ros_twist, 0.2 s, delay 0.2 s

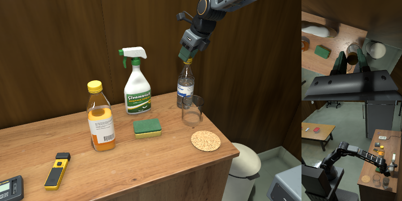R 150 -584 226, 19 -35 -91, -89 -45 -2, 30. Camera 546 108 550, -28 -78 -55, -94 35 -2

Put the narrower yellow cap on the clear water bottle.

twist: {linear: {x: -0.011, y: 0.000, z: -0.001}, angular: {x: 0.03, y: 0.05, z: -1.70}}
gripper: {position: 0.000}
